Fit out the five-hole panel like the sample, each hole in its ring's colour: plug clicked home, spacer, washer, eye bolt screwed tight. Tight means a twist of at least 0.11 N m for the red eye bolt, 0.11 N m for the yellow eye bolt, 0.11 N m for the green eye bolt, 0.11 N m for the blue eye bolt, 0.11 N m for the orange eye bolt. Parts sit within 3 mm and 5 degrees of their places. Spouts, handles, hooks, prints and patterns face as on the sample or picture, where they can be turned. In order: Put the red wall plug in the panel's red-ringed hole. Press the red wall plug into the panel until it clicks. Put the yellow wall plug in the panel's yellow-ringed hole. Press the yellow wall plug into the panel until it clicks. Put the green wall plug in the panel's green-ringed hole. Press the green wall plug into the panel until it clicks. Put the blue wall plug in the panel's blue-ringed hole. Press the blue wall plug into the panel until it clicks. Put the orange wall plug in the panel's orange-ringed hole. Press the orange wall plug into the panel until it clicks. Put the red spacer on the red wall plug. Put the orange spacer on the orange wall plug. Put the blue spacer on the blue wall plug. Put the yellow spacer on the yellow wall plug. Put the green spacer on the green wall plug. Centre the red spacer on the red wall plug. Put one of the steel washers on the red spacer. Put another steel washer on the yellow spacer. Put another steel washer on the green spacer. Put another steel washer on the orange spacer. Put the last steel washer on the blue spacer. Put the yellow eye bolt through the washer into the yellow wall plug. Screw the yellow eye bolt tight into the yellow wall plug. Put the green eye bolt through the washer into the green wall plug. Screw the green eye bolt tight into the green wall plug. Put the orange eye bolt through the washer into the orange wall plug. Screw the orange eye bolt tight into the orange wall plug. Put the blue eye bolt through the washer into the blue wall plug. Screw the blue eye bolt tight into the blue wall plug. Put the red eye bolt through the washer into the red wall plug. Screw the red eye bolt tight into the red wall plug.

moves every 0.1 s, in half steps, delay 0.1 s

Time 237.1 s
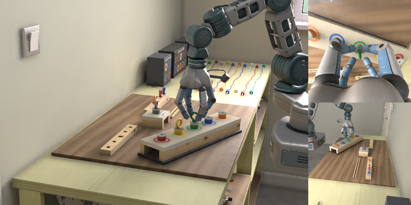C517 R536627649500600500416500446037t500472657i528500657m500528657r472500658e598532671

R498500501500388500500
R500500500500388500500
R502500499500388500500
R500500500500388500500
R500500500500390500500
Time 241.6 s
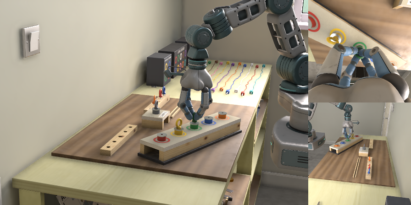C517 R536628649500600500586500551020t500481656i509500656m500520656r490500657e598533670

hold
R501498502500500500500t500504498i496500497m500493497r505500497
Rt500503499i497500498m500495498r504500498
R500498500500498500500t500501499i499500499m500498499r501500499
R500498500500492500500t500499500i501500500m500501500r499500500
R500498500500470500500t500497500i503500500m500503500r497500500
R500498500500444500500t500495500i505500500m500505500r495500500
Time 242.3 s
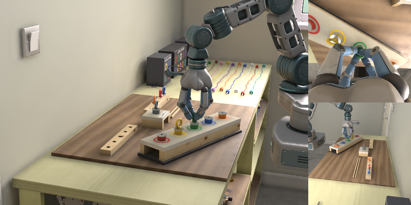C517 R536628649500600500583500555024t500479657i510500657m500521657r488500657e598533670

R500500500500416500500t500490500i519500500m500510500r483500500
R502500499500398500500t500489500i516500500m500510500r485500500
R500500500500390500500t500496501i512500501m500505501
R500500500500388500500t500502501m500499501
R500500500500388500500
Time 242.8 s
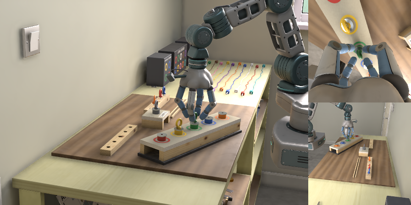C517 R536628649500600500513500599044t500468657i527500657m500531657r473500657e598532671

R500500500500390500500i501500500
R500500500500390500500
R500500500500388500500e502504499
R500500500500388500500
R503500501500388500500
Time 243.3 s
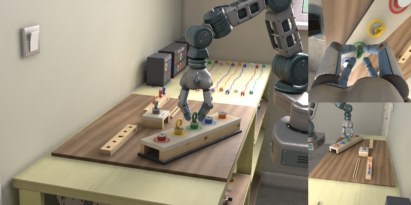C517 R536628649500600500421500561037t500472658i528500657m500528658r472500657e598532671

R500500500502388499500
R500500500502390499500
R500500500500390500500
R500500500500388500500
R500500500500388500500
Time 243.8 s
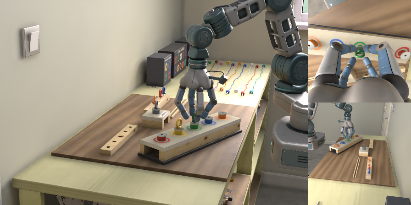C517 R536628649500600500407500463037t500472658i528500657m500528658r472500657e597531671

R500500500500388500500e500504500
R500500500500388500500
R500500500502390499500
R499500498502390499500
R500500500500388500500
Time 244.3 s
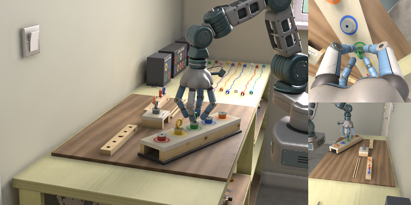C517 R536628649500600500485500401037t500472658i528500657m500528658r472500657e597531671

R501498502500388500500
R500498500500388500500
R499500498500390500500
R500500500500390500500
R500500500500388500500
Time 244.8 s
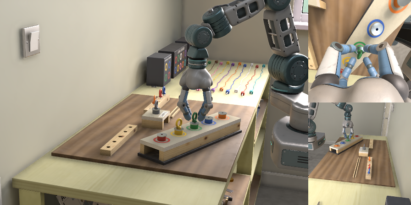C517 R536628649500600500578500437037t500472658i528500657m500528658r472500657e597530671

R500500500500390500500t500506500i495500500m500495500r504500501e504504500
R500500500500408500500
R503500501500430500500t500506500m500495500r504500500
R500500500500462500500t500506500i495500500m500494500r506500500
Rt500506500i495500500m500495500r506500500
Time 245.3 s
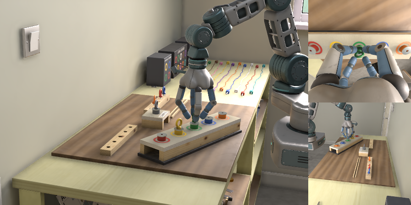C517 R536628649500600500599499514027t500478658i523500657m500524658r475500658e597531671

Rt500506500i495500500m500495500
R500500500500508500500t500506500i495500500m500494500r506500500
R499500498500530500500t500506500i495500500m500494500r506500500
R500500500500556500500t500501499i495500500m500494499r506500499
R500500500501584502500i500500499m500494500r500500499
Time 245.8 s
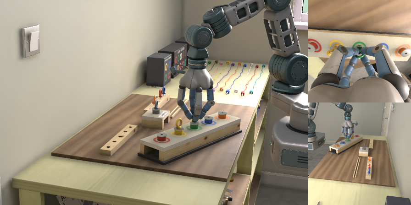C517 R536628649500600500600500501011t500486659i518500658m500516658r482500659e597531671

R500500500501602502500t500504498i497500498m500497498r505500497
R500500500500610500500t500508497i492500496m500493496r510500495
R498500501498612501500t500510496i487500494m500490494r515500493
R498500501500612500500t500509496i486500494m500488494r516500493e504508500
R500500500500612500500i487500494
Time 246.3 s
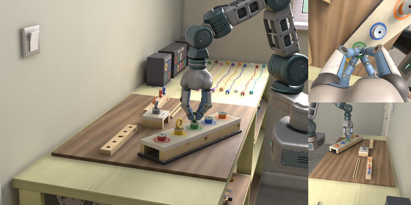C517 R536628649500600500549500413007t500488657i516500657m500514657r483500658e597531671

R500500500500612500500r514500493
R498500501500612500500m500489494
R500500500500612500500
R500500500500612500500
R498500501500612500500
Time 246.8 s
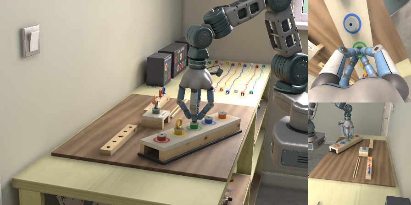C517 R536628649500600500459500409006t500488657i516500657m500513657r483500658e597531671

R499500503500612500500
R501500502500612500500
R500500500500612500500
R501500502500612500500e504506500
R501500502500612500500
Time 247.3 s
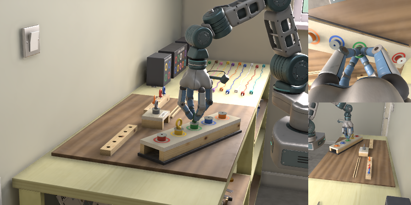C517 R536628648500600500401501489006t500488657i516500657m500513657r483500658e597532670

R501500502501612502500
R498500501500610500500
R501500502498610501500
R501500502500612500500
R501500502500612500500
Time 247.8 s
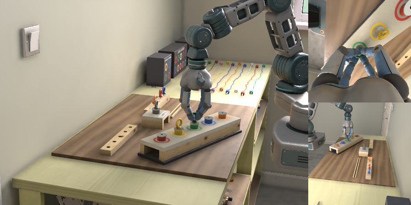C517 R536628649500600500440500580006t500488657i516500657m500513657r483500658e597532671

R501500502500612500500e504506500
R501500502501612502500
R500500500500612500500
R500500500500612500500
R500500500500608500500
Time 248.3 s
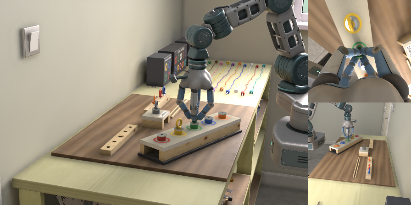C517 R536628649500600500539500592006t500488657i516500657m500513657r483500658e598533671

R500500500500594500500
R500500500500572500500
R500500500500540500500
R500500500500514500500
hold
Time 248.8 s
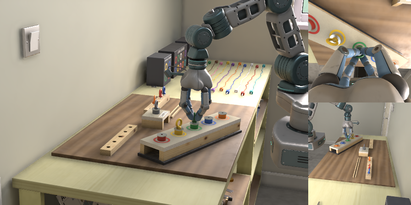C517 R536628649500600500587500550006t500488657i516500657m500513657r483500658e598533671

hold
R500498500500498500500t500505498i490500495m500492496r511500495
R500498500500490500500t500502499i497500498m500497498r504500498
R500500500500464500500t500499500i501500500m500501500r499500500
R500500500500434500500t500497500i503500500m500503500r497500500
R500500500500410500500t500495500i505500500m500505500r495500500e502504499
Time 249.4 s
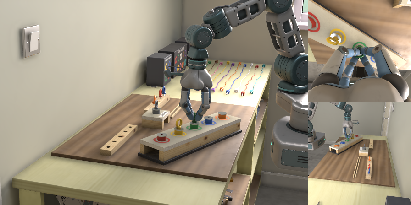C517 R536628649500600500576500565009t500487658i518500658m500515657r482500658e598532671

R500500500500396500500t500484499i514500499m500514499r486500499
R502500499500390500500t500483499i511500500m500515499r488500499
R500500500500388500500t500484498i506500500m500511499r494500499
R500500500500388500500t500496500m500503500
R501500502500388500500t500502501m500499501r502500500
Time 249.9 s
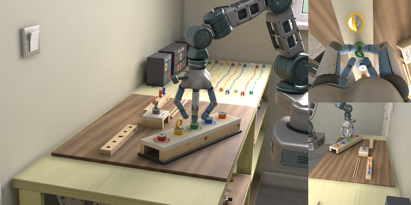C517 R536628649500600500488500599043t500468656i529500657m500530657r470500657e598532671

R500500500500388500500t500505501
R500500500500388500500
R500500500500390500500
R500500500500390500500e502504499
R500500500500388500500
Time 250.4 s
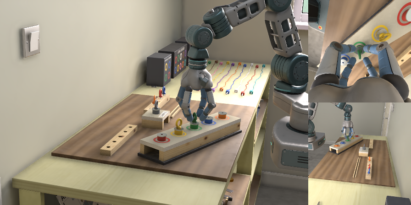C517 R536628649500600500408500540037t500472657i528500657m500528658r472500657e597532671

R500500500500388500500
R500500500502388499500
R500500500502388499500
R500498500500390500500
R500500500500390500500
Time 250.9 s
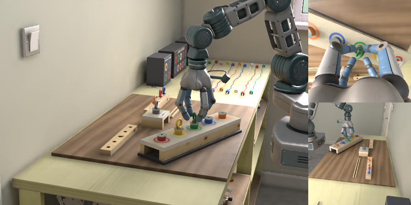C517 R536628649500600500419500441037t500472657i528500657m500528658r472500657e597531671

R500500500500388500500
R500500500500388500500
R500500500500388500500
R500500500500390500500e502506499
R500500500500390500500
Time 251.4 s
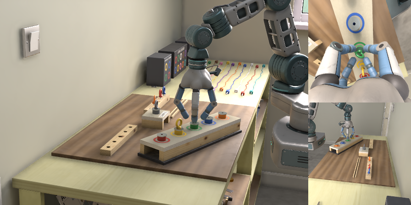C517 R536628649500600500510500401037t500472657i528500657m500528658r472500657e597531671

R500500500500388500500
R499500498500388500500
R500500500500390500500t500504500i495500500m500495500r505500500
R501500502501402502500
R500500500501420502500t500504500m500495500
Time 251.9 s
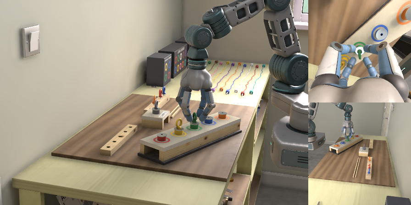C517 R536628649500600500590500457034t500474657i526500657m500526658r473500657e597531671

R499500498500454500500t500504500i495500500m500494500r505500500
Rt500504500i495500500m500495500r505500500
Rt500504500m500495500r505500500
R501500502500508500500t500505500i499500500m500494500r501500500
R500500500500536500500t500504500i501500500m500494500r500500499
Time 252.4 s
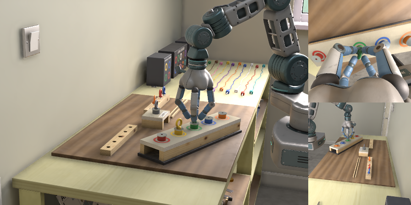C517 R536628649500600500598500482019t500481657i521500658m500518658r479500658e597531671

R500500500500566500500t500505500m500494499r500500499
R500500500500590500500t500505500m500494500
R500500500500604500500t500505500m500499500e504506500
R500500500500610500500t500501499i495500498m500495498r503500499
R500500500500612500500t500503497i490500496m500491494r508500497
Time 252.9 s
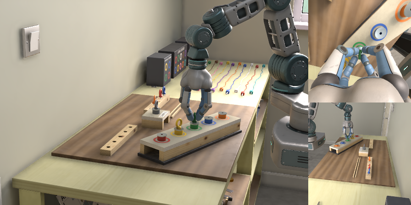C517 R536628649500600500562500421010t500486658i522500658m500514659r479500657e597531671

R500500500500612500500t500506496i486500494m500486492r512500495
R500500500500612500500i490500495m500488493
R498498501500612500500r509500496
R498498501500612500500t500505497i492500496
R498498501500612500500
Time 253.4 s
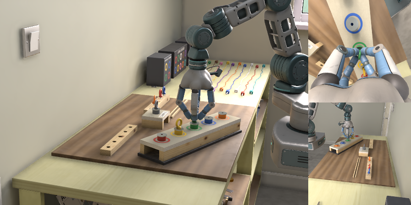C517 R536629649500600500463500407006t500487656i517500656m500512657r482500656e597531671

R498498501500612500500e504508500
R498498501500612500500
R501498502501612502500
R499498503500612500500
R501498502498612501500
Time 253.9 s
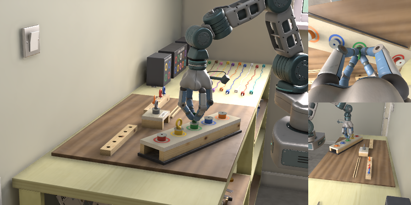C517 R536629648500600501401500485006t500486656i517500656m500512656r482500656e597532670

R501498502498612501500
R501498502500612500500
R501498502500610500500
R501498502500610500500m500490495
R501498502500612500500
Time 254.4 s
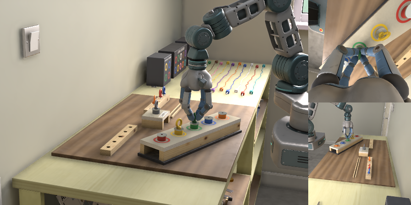C517 R536629649500600500436500577007t500486656i517500656m500512656r482500656e597532671

R501498502500612500500e502506499
R501498502500612500500
R501498502500612500500
R500498500500612500500
R500498500500610500500
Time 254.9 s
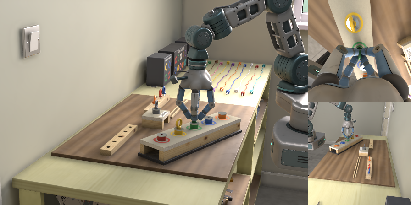C517 R536629649500600500535500594007t500486656i517500656m500512657r482500656e597533670

R500498500501598502500
R500498500501580502500e508506498
R500498500500548500500
hold
Rt500504498i494500497m500493496r507500496
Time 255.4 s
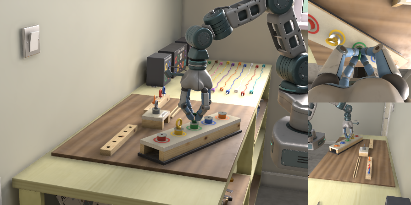C517 R536629649500600500587500550007t500486656i517500656m500512657r482500656e598534670

Rt500502499i496500498m500494497r506500497
hold
hold
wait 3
R500496500500498500500t500501500i498500499m500497499r503500499
R500496500500492500500t500499500i499500500m500499500r499500500
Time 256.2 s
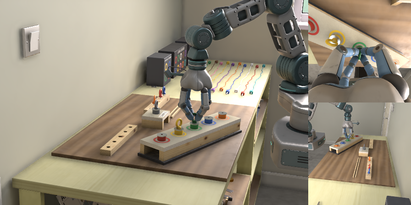C517 R536629649500600500586500551008t500486656i517500656m500512657r482500656e598534670

R500498500500470500500t500498500i502500500m500502500r498500500
R500498500500444500500t500496500i504500500m500504500r496500500
R500500500500418500500t500489500i511500500m500515499r490500500
R502500499500398500500t500489501i513500501m500515500r489500500
R500500500500390500500m500511500r489500500
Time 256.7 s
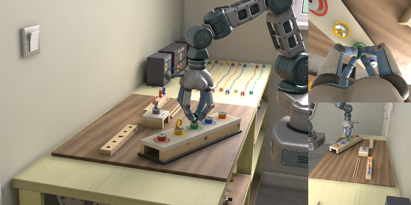C517 R536628649500600500543500590028t500476657i526500656m500523657r473500657e598533670

R500500500500388500500i502500501r498500501
R500500500500388500500r503500500
R500500500500388500500t500499500
R500500500502388499500r503500500
R500500500502388499500e501506497
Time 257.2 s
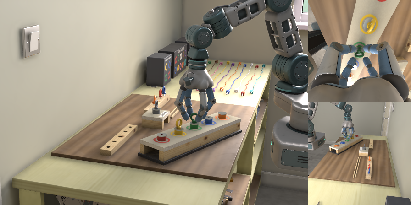C517 R536628649500600500444500583037t500472657i528500657m500528657r472500657e597532671

R500498500500390500500
R503498501499390498500
R500500500500388500500
R499502498500388500500
R500500500500388500500
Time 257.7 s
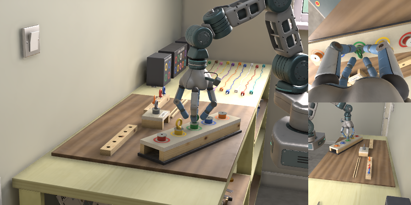C517 R536628649500600500400500493037t500472657i528500657m500528657r472500657e597532671

R500498500502388499500
R500500500502390499500
R500500500500390500500
R500500500500388500500
R500498500500388500500
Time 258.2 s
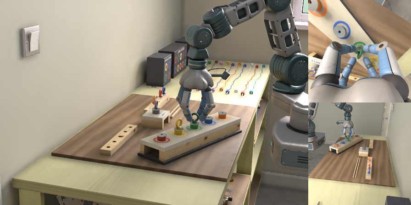C517 R536628649500600500455500411037t500472657i528500657m500528657r472500657e597531671

R500498500500390500500
R500500500500390500500e502506499
R500502500500388500500
R502500499500388500500
R500500500501388502500
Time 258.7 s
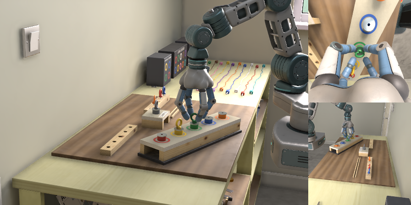C517 R536628649500600500554500416037t500472657i528500657m500528657r472500657e597531671

R500500500501388502500
R500498500500390500500
R498498501500392500500t500506500i494500500m500495500r506500500
R500500500500406500500t500503500i498500500m500498500r502500500
R500500500500428500500t500506498i491500497m500491497r509500497
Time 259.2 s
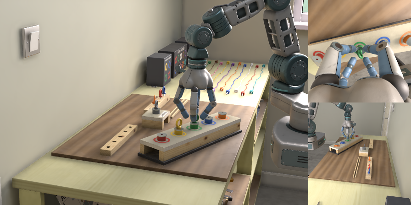C517 R536628649500600500600500499031t500476657i525500658m500525657r475500657e597531671

R500500500500460500500t500505500i495500500m500495500r505500500
hold
Ri498500501m500501501
Ri496500501m500503501r503500501
Rt500499500i495500500r504500500
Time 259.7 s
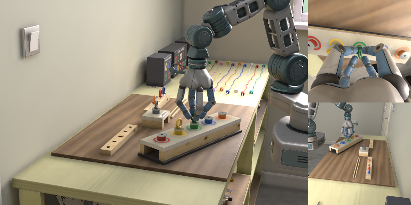C517 R536628649500600500599500517023t500480658i520500657m500522657r480500657e597530671

Rr505500500
Ri495500500r505500500
Ri495500500m500501500r505500500
Ri495500500r505500500
Ri495500500r505500500
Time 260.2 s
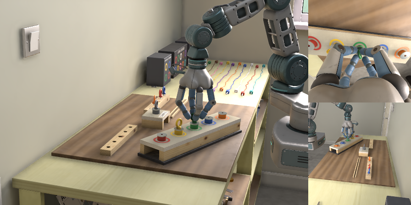C517 R536628649500600500599500517026t500479658i513500658m500524658r487500658e597530671

Rt500501499i498500499m500498499r502500499
Rt500507497i490500494m500489495r510500494
Rt500512494i482500489m500481491r518500489
R500500500500502500500t500514493i478500486m500478489r522500486
R500498500500520500500m500481491r520500487
